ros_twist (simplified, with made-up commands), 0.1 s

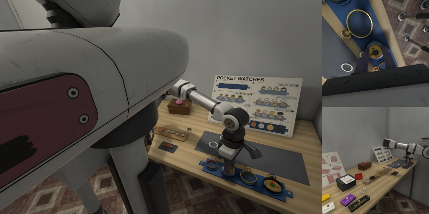R 479 -254 38, 0 0 -100, -97 26 0, 34. Base. Camera 6 -291 548, 73 51 -45, 52 -84 -11

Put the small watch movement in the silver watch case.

twist: {linear: {x: 0.001, y: 0.000, z: -0.013}, angular: {x: 0.00, y: 0.00, z: 0.00}}
gripper: {position: 0.031}
cmd_vel: {linear: {x: 0.000, y: 0.000}, angular: {z: 0.00}}
